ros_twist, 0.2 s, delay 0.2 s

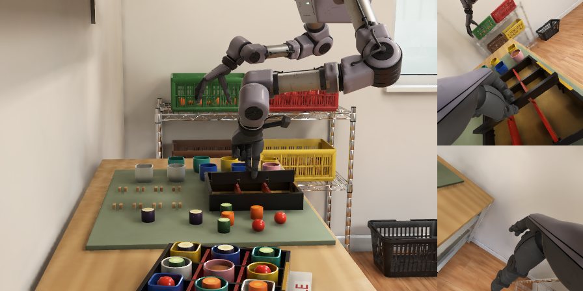R 340 -379 190, 0 0 -100, 100 0 0, 96, tips 15 -12 123, 26 105 124, 5 106 125, -16 106 122, -40 102 103. L 281 366 92, 0 0 -100, -1 100 0, 1, tips 16 -37 125, 21 -53 125, 5 -54 125, -11 -40 66, -27 -38 60. Base. Camera 482 1916 478, -7 -98 -20, -100 7 0

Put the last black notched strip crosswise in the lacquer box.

right_twist: {linear: {x: 0.000, y: 0.000, z: 0.000}, angular: {x: 0.00, y: 0.00, z: 0.00}}
right_gripper: {position: 0.096}
right_thumb: {thumb_x: 0.000, thumb_y: 0.000, thumb_z: 0.000}
right_index: {index_x: 0.000, index_y: 0.000, index_z: 0.000}
right_middle: {middle_x: 0.000, middle_y: 0.000, middle_z: 0.000}
right_ring: {ring_x: 0.000, ring_y: 0.000, ring_z: 0.000}
right_little: {little_x: 0.000, little_y: 0.000, little_z: 0.000}
left_twist: {linear: {x: 0.003, y: 0.000, z: -0.005}, angular: {x: 0.10, y: -0.16, z: -0.11}}
left_gripper: {position: 0.000}
left_thumb: {thumb_x: 0.000, thumb_y: 0.000, thumb_z: 0.000}
left_index: {index_x: 0.000, index_y: 0.000, index_z: 0.000}
left_middle: {middle_x: 0.000, middle_y: 0.000, middle_z: 0.000}
left_ring: {ring_x: 0.000, ring_y: 0.000, ring_z: 0.000}
left_little: {little_x: 0.000, little_y: 0.000, little_z: 0.000}
cmd_vel: {linear: {x: 0.000, y: 0.000}, angular: {z: 0.00}}
